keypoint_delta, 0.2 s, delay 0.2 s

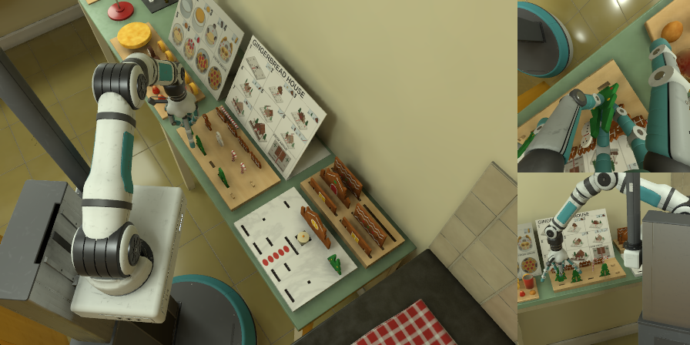R -329 1281 961, 1 100 0, 84 -1 54, 4, tips 0 -12 145, 98 -32 141, 6 6 147, -6 6 146, -98 -32 141. Base. Camera 1370, -5 86 50, 100 6 0

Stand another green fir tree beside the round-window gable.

R543430463504501502496501497t500508495i492502504m492492494r508491493l504501502 B500500500
